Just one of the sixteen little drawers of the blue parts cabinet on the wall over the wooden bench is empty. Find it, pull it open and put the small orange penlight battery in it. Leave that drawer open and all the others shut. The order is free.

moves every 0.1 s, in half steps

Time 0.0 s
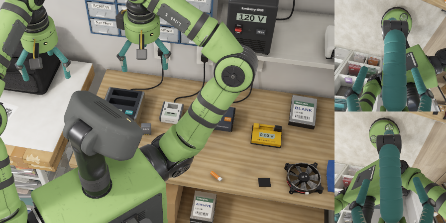C550 R476712473500600500584500555102e528691444 L416711466500600500584500555102e394689410

hold
R502506507502502501500
R505514517504506501495e514514521
R510530539509514505500e529530544
R516546562513524506496e541542554
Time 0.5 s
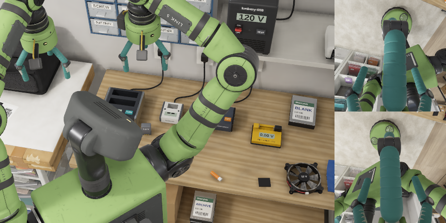C550 R476714475499600502585500552097e530693447 L416711466500600500584500555102e394690410

R523562586518532510500e549546545
R526572601522538510495
R528578608526540513500
R530578609527540511496
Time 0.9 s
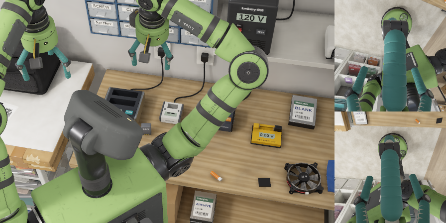C550 R480725491495599514594500534087e538700454 L416711466500600500584500555102e393689410

R531578608527540511500
R531578611527542511496
R531580611526542513500
R534580610526542513496
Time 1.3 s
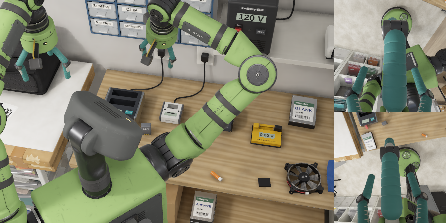C550 R485739509494595530599503511079e545709459 L416711466500600500584500555102e393689410

R535580609527542511500
R538578608527542511495
R538578608527542511500e518544520
R539578607527540511496
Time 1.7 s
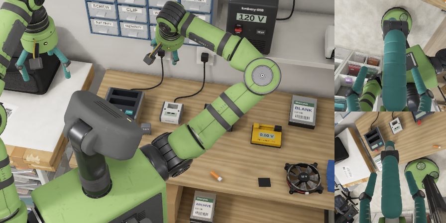C550 R491752528496589545599511487069e549718463 L416711466500600500584500555102e393689410

R542578607527542511500
R546578605527542511496
R549578604527542511500
R553576603527542511496
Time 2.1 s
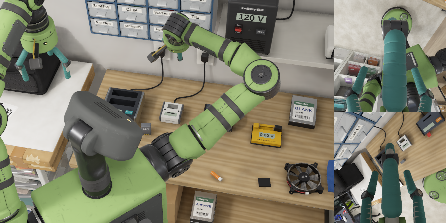C550 R498765545503582557592521467061e550725467 L416711466500600500584500555102e394690410

R554572598527540511500
R552568591525538510500
R545558575522532508500
R534544556516524505500
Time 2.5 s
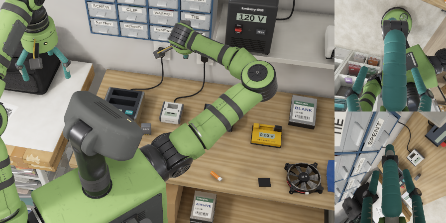C550 R507777561511574567581532451056e550732473 L416711466500600500584500555102e394690410

R523526535510516503500
hold
hold
hold
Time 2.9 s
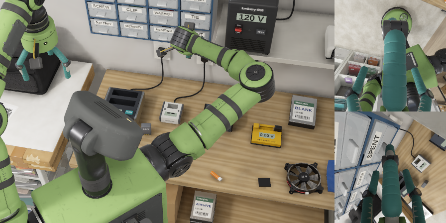C550 R509781565515571569577535447056e549735475 L416711466500600500584500555102e394690410

hold
R502500501
R502508510
R505516517
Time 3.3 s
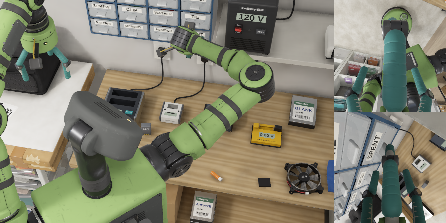C550 R510781566515571569577535447056e549735475 L416711466500600500584500555102e394690410

R507526526
R509532533
R509534533
R509532530
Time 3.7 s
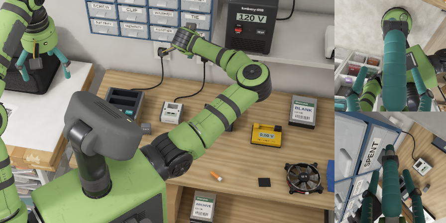C550 R511786571515571569577535447056e548738478 L416711466500600500584500555102e394690410

R504524524
R503516518
hold
hold
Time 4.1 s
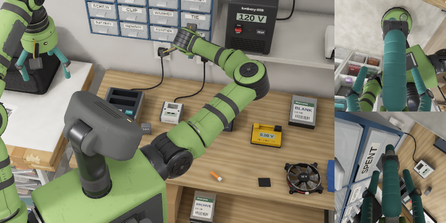C550 R512789574515571569577535447056e546738480 L416711466500600500584500555102e394690410

hold
R500500500500500500460
R500502500500500500460
R500502500500500500460
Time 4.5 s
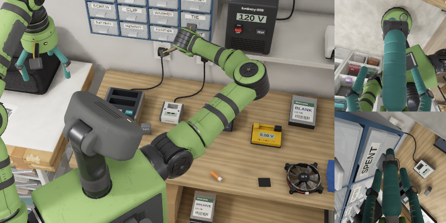C550 R511789574515571569577535447038e546738480 L416711466500600500584500555102e394690410

R500500500500500500460
R503502497500500500490
R500502487500500500490
R497502472500500500490
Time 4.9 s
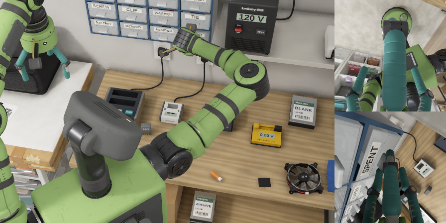C550 R511789573515571569577535447038e547739480 L416711466500600500584500555102e394690410

R490502448e523504475
R485502426e521476465
R482502411e514452460
R482502405e513444456
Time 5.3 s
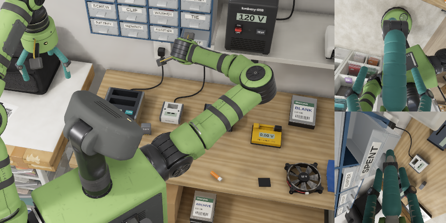C550 R509789561515570570577536448038e550736475 L416711466500600500584500555102e393689410

R482502408
R484502418
R489502437
R493502458
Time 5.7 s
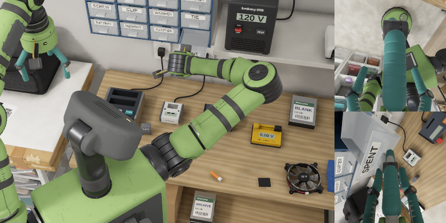C550 R506789548515570570577536448038e551729469 L416711466500600500584500555102e393689410

hold
hold
R501502498
hold
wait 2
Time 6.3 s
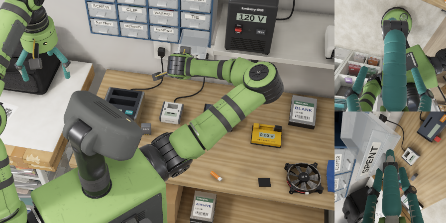C550 R506789546515570569577536448038e551728468 L416711466500600500584500555102e393689410

R503502500498500499517
hold
hold
hold
R498498499
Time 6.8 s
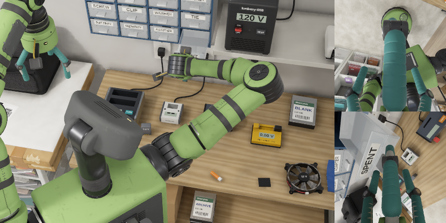C550 R506789546515571569577535447055e551727468 L416711466500600500584500555102e393689410

R496498489496500502500
R495500475490500502500
R497510453482504506500
R504526438475508508500
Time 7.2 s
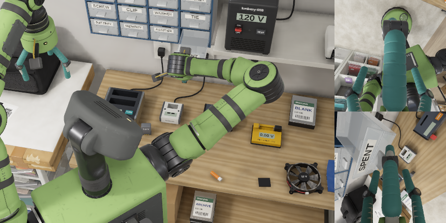C550 R505789543514574566577534446055e551726466 L416711466500600500584500555102e393689410

R517552429469514513500
R531578430467520515500
R543602432466526516500
R552616436468530518500
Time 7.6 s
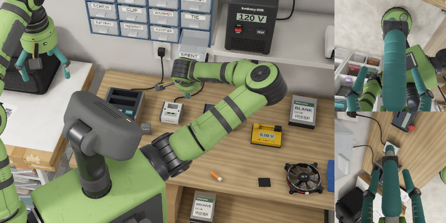C550 R509800531514585550568529433055e552724463 L416711466500600500584500555102e393689410

R555620439468530518500
R553622438468530518500
R550620435469528516500
R550620432470528514500
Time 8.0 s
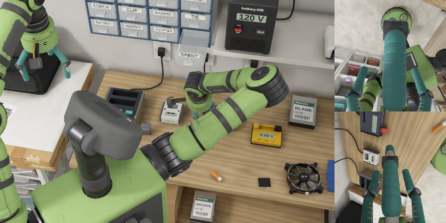C550 R518821521512594531552521417055e553727464 L416711466500600500584500555102e393689410

R548620431472528516500
R546620431473526514500
R541620430475524515500
R538620428476522514500
